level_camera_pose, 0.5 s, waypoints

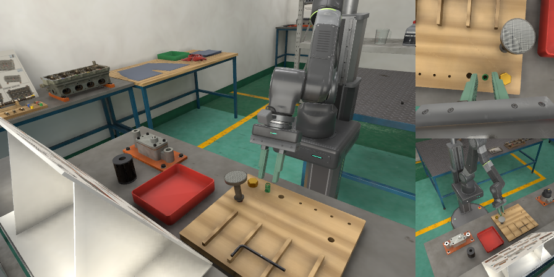R 122 399 546, -22 92 -33, -85 -1 53, 26. Base. Camera 465, -3 46 89, 100 7 0
R531600386478592467415499553026 B500500500

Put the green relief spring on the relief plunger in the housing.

R530605386478592467415499553026
